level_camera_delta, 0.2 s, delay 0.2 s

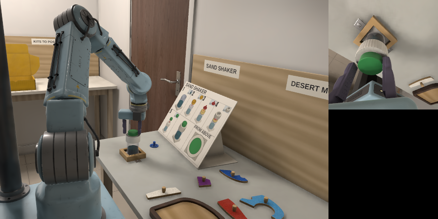R -88 397 1015, 0 100 0, 100 0 -6, 49. Base. Camera 510, 1 28 96, 100 -5 0

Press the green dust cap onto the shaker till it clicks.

R503490500500500500504 B500500500
